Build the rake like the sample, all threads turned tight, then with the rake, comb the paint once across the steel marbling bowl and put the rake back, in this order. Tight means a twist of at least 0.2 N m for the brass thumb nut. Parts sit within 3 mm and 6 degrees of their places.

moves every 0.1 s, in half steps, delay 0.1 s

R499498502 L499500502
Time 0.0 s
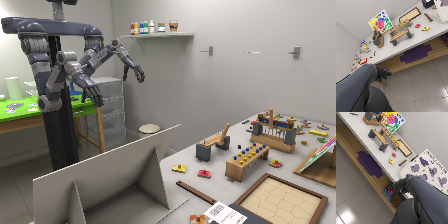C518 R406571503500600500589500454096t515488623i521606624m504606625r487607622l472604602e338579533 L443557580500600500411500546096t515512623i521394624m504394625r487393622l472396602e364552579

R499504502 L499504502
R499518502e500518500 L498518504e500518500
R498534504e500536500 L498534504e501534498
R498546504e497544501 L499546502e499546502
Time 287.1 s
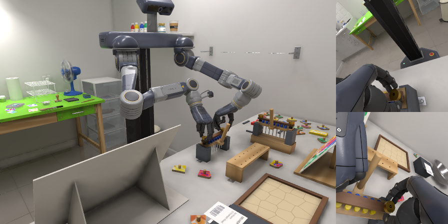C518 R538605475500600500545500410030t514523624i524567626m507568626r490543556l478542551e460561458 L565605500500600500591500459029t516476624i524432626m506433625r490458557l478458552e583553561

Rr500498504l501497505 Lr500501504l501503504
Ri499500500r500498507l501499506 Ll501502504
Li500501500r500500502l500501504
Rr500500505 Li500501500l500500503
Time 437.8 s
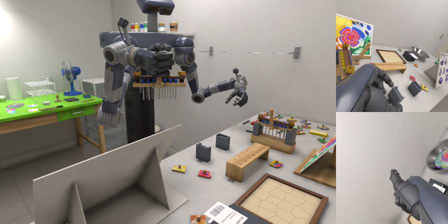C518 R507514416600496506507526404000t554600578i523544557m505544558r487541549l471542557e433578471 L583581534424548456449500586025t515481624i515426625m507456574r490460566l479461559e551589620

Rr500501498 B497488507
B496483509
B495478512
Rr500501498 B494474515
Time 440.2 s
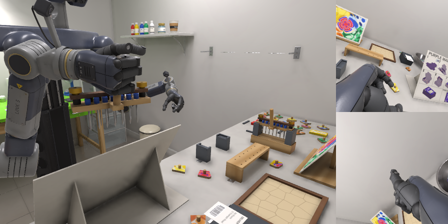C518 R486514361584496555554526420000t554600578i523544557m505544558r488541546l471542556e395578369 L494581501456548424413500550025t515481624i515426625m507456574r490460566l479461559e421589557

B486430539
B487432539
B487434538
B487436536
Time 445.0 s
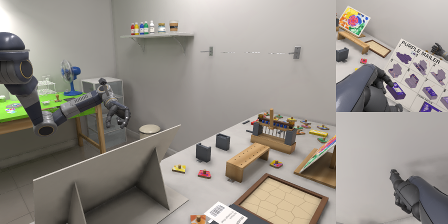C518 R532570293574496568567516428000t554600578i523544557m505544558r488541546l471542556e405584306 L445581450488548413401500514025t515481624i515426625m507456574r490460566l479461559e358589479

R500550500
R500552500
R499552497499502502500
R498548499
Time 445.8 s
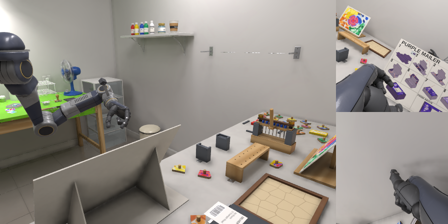C518 R532589292574496567567518428000t554600578i523544557m505544558r488541546l471542556e407585312 L445581450488548413401500514025t515481624i515426625m507456574r490460566l479461559e358589479

R491514511504500506500
R483508519506500507500e478512499
R479502521506500507500e476514500
R479500521506500507500e477512503
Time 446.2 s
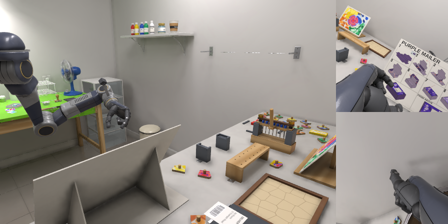C518 R529591296574496567566524428000t554600578i523544557m505544558r488541546l471542556e403588312 L445581450488548413401500514025t515481624i515426625m507456574r490460566l479461559e358589479

R481500522506500505500e479512504
R480502524506500505500e479512504
R481502522506500507500e479512504
R479502521506500507500e480510504
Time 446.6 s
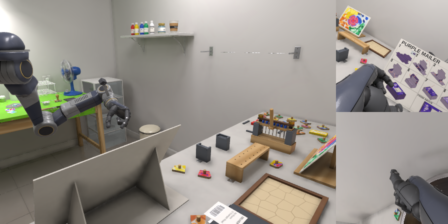C518 R526592301575495566565529429000t554600578i523544557m505544558r488541546l471542556e397591314 L445581451488548413401500514025t515481624i515426625m507456574r490460566l479461559e358589479

R479502523506498505500e481508507
R479502521506498505500e481508507
R481502522507500508500e481508507
R481502522507500508500e482508510
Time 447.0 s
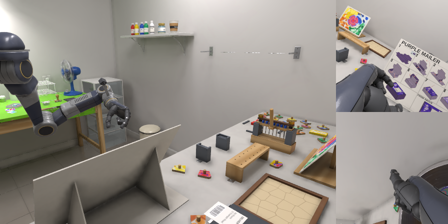C518 R522593306575495566563535431000t554600578i523544557m505544558r488541546l471542556e393593315 L445581451488548413401500514025t515481624i515426625m507456574r490460566l479461559e358589479

R481502522506500505500e482508510
R481502522506500505500
R484492517
R489482510
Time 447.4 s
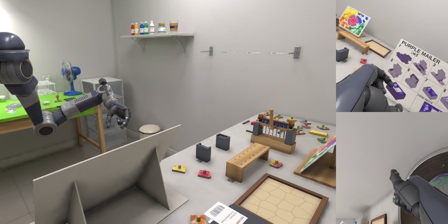C518 R518592310575494566562540433000t554600578i523544557m505544558r488541546l471542556e389595318 L445581451488548413401500514025t515481624i515426625m507456574r490460566l479461559e358589479

R492474507
R492468507
R491456509496498500500
R492442507493500497500
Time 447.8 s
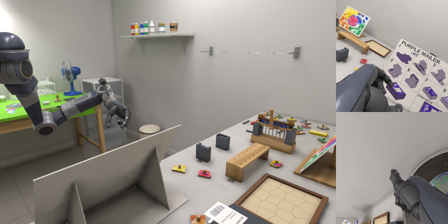C518 R517586312575495566563539432000t554600578i523544557m505544558r488541546l471542556e388595318 L445581451488548413401500514025t515481624i515426625m507456574r490460566l479461559e358589479

R490434507490500493500
R490432507490500493500
R489428506492498494500
R481424507492496494500
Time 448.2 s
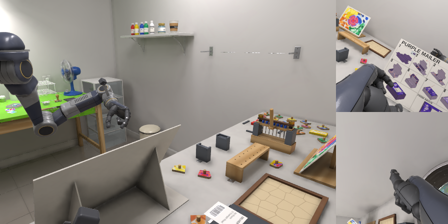C518 R515570314574496567565529430000t554600578i523544557m505544558r488541546l471542556e389595318 L445581451488548413401500514025t515481624i515426625m507456574r490460566l479461559e358589479

R471416507495494496500
R463410505498490499500
R459408503500488500500e512488473
R459410503500488500500e515484467
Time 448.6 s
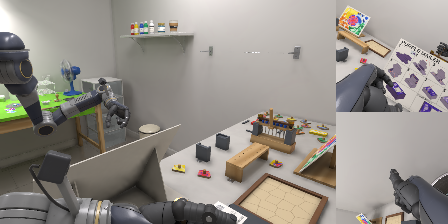C518 R507551315569495572570527434000t554600578i523544557m505544558r488541546l471542556e391593315 L445581451488548413401500514025t515481624i515426625m507456574r490460566l479461559e358589479

R459410503499488502500e520482465
R459408503499490502500e525478463
R459408503499490502500e529474460
R458410505500488500500e531470457
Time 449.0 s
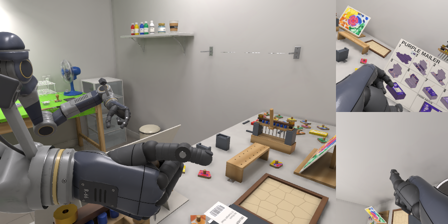C518 R499534316564496576574527439000t554600578i523544557m505544558r488541546l471542556e396589307 L445581451488548413401500514025t515481624i515426625m507456574r490460566l479461559e358589478

R458412505498488499500e531464455
R461416504497490501500e531460455
R468430503499492502500e526464461
R477450503499492502500
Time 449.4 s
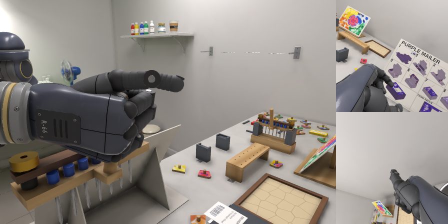C518 R491517317559496581579527444000t554600578i523544557m505544558r488541546l471542556e402581299 L445581450488548413401500514025t515481624i515426625m507456574r490460566l479461559e358589478

R488472501
R496490500
hold
R497498501500500500500
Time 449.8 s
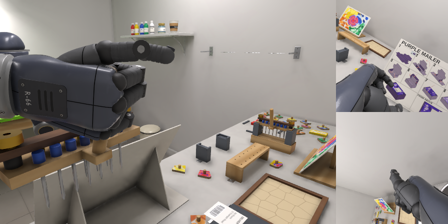C518 R490514317557496582580527446000t554600578i523544557m505544558r488541546l471542556e404579297 L445581450488548413401500514025t515481624i515426625m507456574r490460566l479461559e358589479

hold
B500502499
B501506497
B503511494
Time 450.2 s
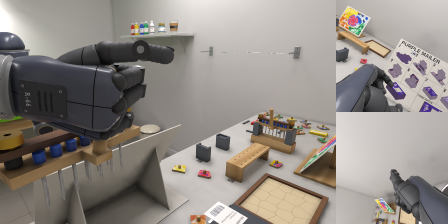C518 R489514317557496582580526446000t554600578i523544557m505544558r488541546l471542556e403579298 L445581451487548413401500515025t515481624i515426625m507456574r490460566l479461559e358589480

B504516491
B505521488
B506526486
B508531483
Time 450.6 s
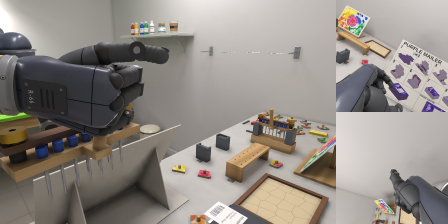C518 R489514321560496580578526443000t554600578i523544557m505544558r488541546l471542556e402579305 L449581456484548414402500518025t515481624i515426625m507456574r490460566l479461559e363589488

B509535480
B510539478
B511542476
B512546474
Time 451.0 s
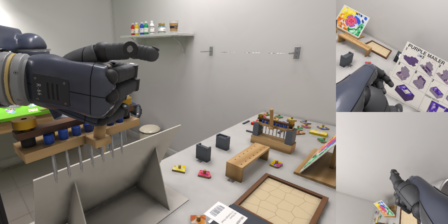C518 R487514329565496576574526438000t554600578i523544557m505544558r488541546l471542556e399579318 L456581466479548415403500524025t515481624i515426625m507456574r490460566l479461559e373589504

B513550472
B514554470
B515557468
B516560466
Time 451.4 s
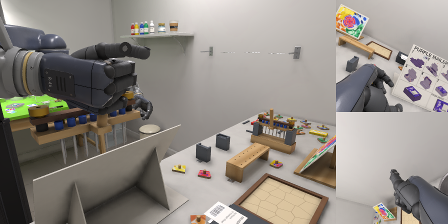C518 R485513341573496569567526431000t554600578i523544557m505544558r488541546l471542556e397579337 L469581481470548418406500534025t515481624i515426625m507456574r490460566l479461559e388589524

B516563464
B517565463
B518567462
B519568462
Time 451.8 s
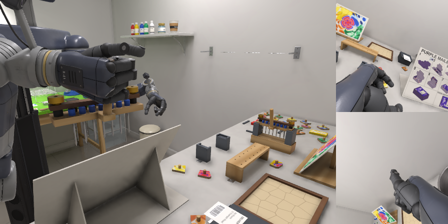C518 R485513353579496561560526424000t554600578i523544557m505544558r488541546l471542556e397579360 L483581494462548421410500544025t515481624i515426625m507456574r490460566l479461559e408589547

B519570461
B519571460
B519572459
B519572459
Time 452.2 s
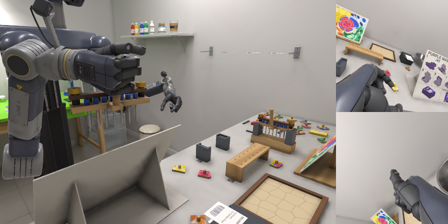C518 R486513368586496551550526418000t554600578i523544557m505544558r488541546l471542556e400579386 L501581508452548426416500554025t515481624i515426625m507456574r490460566l479461559e434589570

B520571460
B520571460
B519571460
B518570460
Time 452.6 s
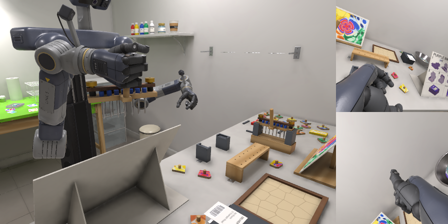C518 R490514384592496538538526411000t554600578i523544557m505544558r488541546l471542556e406579411 L524581521443548434424500565025t515481624i515426625m507456574r490460566l479461559e462589590

B518568461
B518567463
B517565464
B517562465
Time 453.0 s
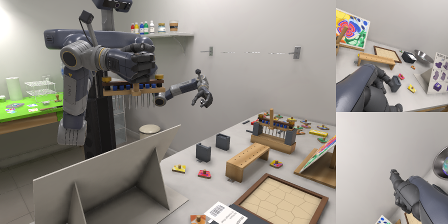C518 R495513398596496528528526408000t554600578i523544557m505544558r488541546l471542556e414579434 L544581530435548440432500574025t515481624i515426625m507456574r490460566l479461559e491589605

B516559466
B515557468
B514554469
B513551471
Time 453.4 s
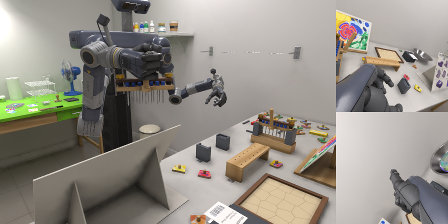C518 R499513407598496519520526406000t554600578i523544557m505544558r488541546l471542556e423579452 L560581534431548446439500579025t515481624i515426625m507456574r490460566l479461559e517589615

B512547474
B511543476
B510538478
B509534481
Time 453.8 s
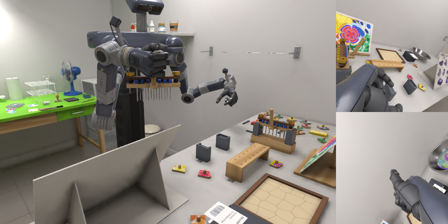C518 R504513415599496512513526404000t554600578i523544557m505544558r488541546l471542556e431579466 L574582537427548452445500583025t515481624i515426625m507456574r490460566l479461559e537589620

B507530483
B506526486
R495498502 B505521488
B504516491
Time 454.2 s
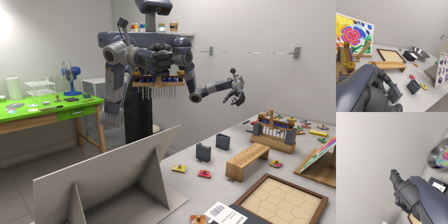C518 R507513419600496507508526404000t554600578i523544557m505544558r488541546l471542556e437579473 L583581538425548455449500586025t515481624i515426625m507456574r490460566l479461559e549589623

B502511494
B501506497
hold
hold
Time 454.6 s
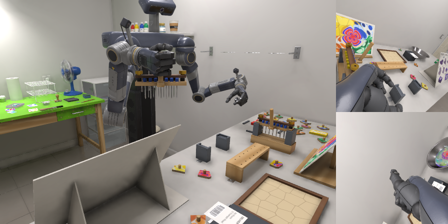C518 R508513421600496506507526404000t554600578i523544557m505544558r488541546l471542556e438579476 L585581538424548456450500586025t515481624i515426625m507456574r490460566l479461559e552589624

hold
hold
hold
R512508517502496501500
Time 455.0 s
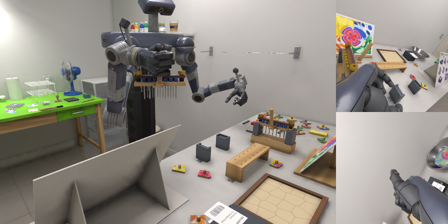C518 R508514420600496506507526404000t554600578i523544557m505544558r488541546l471542556e438579475 L585581538424548456450500586025t515481624i515426625m507456574r490460566l479461559e552589624

R524518529502492501500
R538530541499488502500
R549540551499484502500
R557546559502480501500
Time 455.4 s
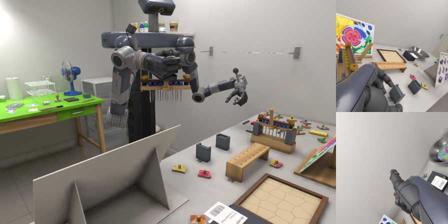C518 R517522430598496517517526405000t554600578i523544557m505544558r488541546l471542556e441584481 L585581538424548456450500586025t515481624i515426625m507456574r490460566l479461559e552589624

R560546562502480501500
R558548561502480501500
R558548561502480501500
R560548562501480503500e509520535
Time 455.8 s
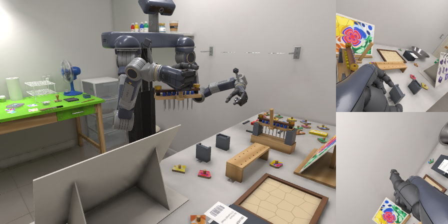C518 R529531442595495530530527408000t554600578i523544557m505544558r488541546l471542556e445590490 L585581538424548456450500586025t515481624i515426625m507456574r490460566l479461559e552589624

R560548562501480503500e507518534
R559550559502480501500e509516533
R561550560502480501500e510514531
R561548560499480502500e510512526
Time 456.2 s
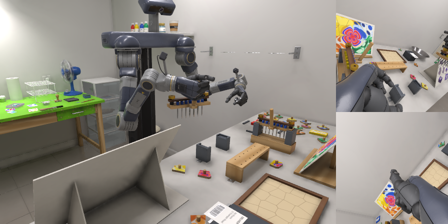C518 R542542456590495544543527414000t554600578i523544557m505544558r488541546l471542556e447594498 L585581538424548456450500586025t515481624i515426625m507456574r490460566l479461559e552589624

R559548559499480502500e509508519
R558548561501480503500e509508515
R558548561502480501500e510506511
R561548560502480501500e510502507
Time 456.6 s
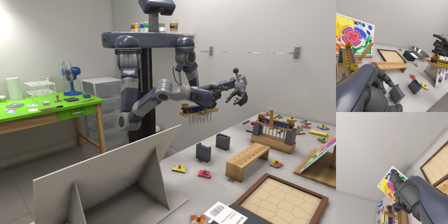C518 R557555471581495559558527423000t554600578i523544557m505544558r488541546l471542556e449596502 L585581538424548456450500586025t515481624i515426625m507456574r490460566l479461559e552589624

R561548560501480503500e511500500
R558550561501480503500e513498495
R555552558499482502500e514498493
R548558548499484502500
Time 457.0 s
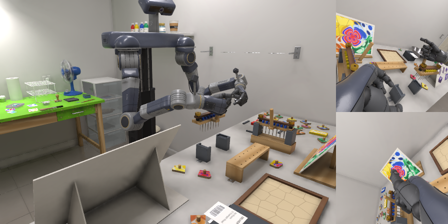C518 R568565483573495568567528431000t554600578i523544557m505544558r488541546l471542556e452596502 L585581538424548456450500586025t515481624i515426625m507456574r490460566l479461559e552589624

R535566538499488502500
R518568523498494499500
R502564514495498498500
R492546512485500495500
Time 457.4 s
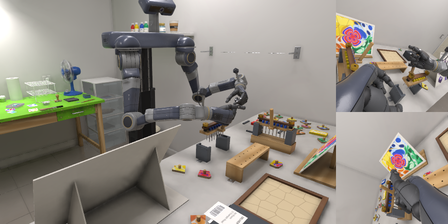C518 R574581490568496573572524434000t554600578i523544557m505544558r488541546l471542556e453597506 L585581538424548456450500586025t515481624i515426625m507456574r490460566l479461559e552589624

R488528517477500492500
R487516514480500491500
R489512510484500493500
hold
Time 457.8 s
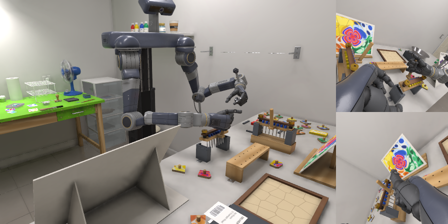C518 R572585492568501573573511432000t554600578i523544557m505544558r488541546l471542556e451598511 L585581538424548456450500586025t515481624i515426625m507456574r490460566l479461559e552589624

hold
R497498501499500502500
hold
hold
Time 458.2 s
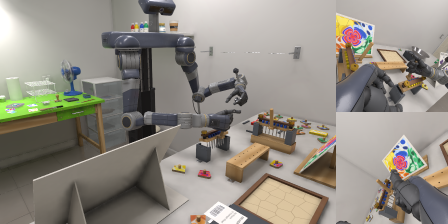C518 R572585492568502573573510432000t554600578i523544557m505544558r488541546l471542556e451598511 L585581538424548456450500586025t515481624i515426625m507456574r490460566l479461559e552589624

hold
hold
hold
R496498498
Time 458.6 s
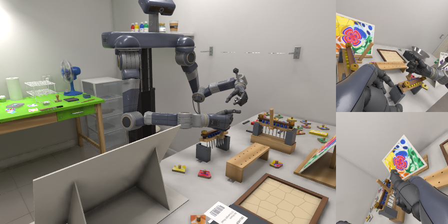C518 R572585492568502573573510432000t554600578i523544557m505544558r488541546l471542556e451598511 L585581538424548456450500586025t515481624i515426625m507456574r490460566l479461559e552589624

hold
hold
hold
R499504502497500501500
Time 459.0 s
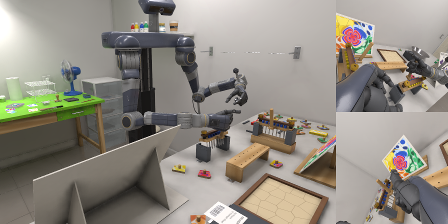C518 R571585492568502573573510432000t554600578i523544557m505544558r488541546l471542556e451598511 L585581538424548456450500586025t515481624i515426625m507456574r490460566l479461559e552589624

R499508502
R497510501
R497510501
R501506503
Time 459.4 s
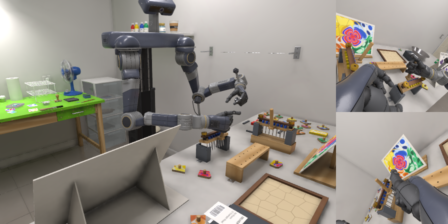C518 R572587492568502573573509432000t554600578i523544557m505544558r488541546l471542556e451598512 L585581538424548456450500586025t515481624i515426625m507456574r490460566l479461559e552589624

R502502505
R504498506
R504498506
R498498504503500499500l500500499
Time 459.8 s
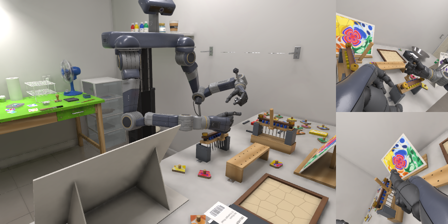C518 R573588493568502573573509432000t554600578i523544557m505544558r488541546l471542556e451598511 L585581538424548456450500586025t515481624i515426625m507456574r490460566l479461559e552589624

R494500499503500497500m500503497
R494500499504500495500
R494500499506500496500
R493500501505500498500l500500499
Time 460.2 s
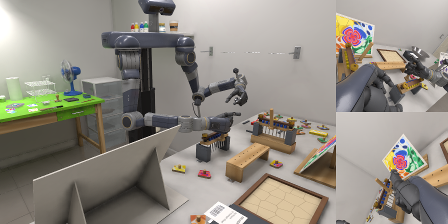C518 R572588492568498573573509432000t554600578i523544557m505544557r488541546l472542556e451598512 L585581538424548456450500586025t515481624i515426625m507456574r490460566l479461559e552589624

R491500505
R490498508
R492500507
R500508500507500508500
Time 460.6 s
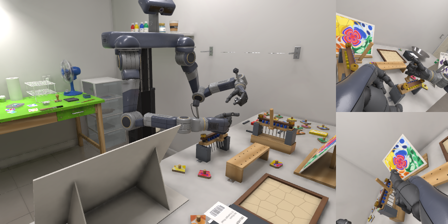C518 R570588493568498573573508432000t554600578i523544557m505544557r488541546l472542556e450598514 L585581538424548456450500586025t515481624i515426625m507456574r490460566l479461559e552589624

R508516493518500515500
R512520488522502519500
R512520488520502520500t502499500
R509514491
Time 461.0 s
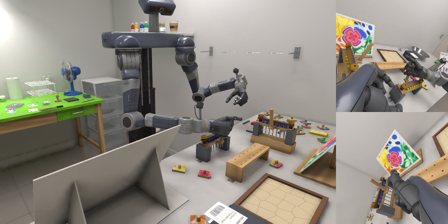C518 R574592489568496573571525434000t555599578i523544557m505544557r488541546l472542556e452598509 L585582538424548456450500586025t515481624i515426625m507456574r490460566l479461559e552589624

R503506493506500505500
hold
R499498497501502503500t499501500
R498498499t498501500
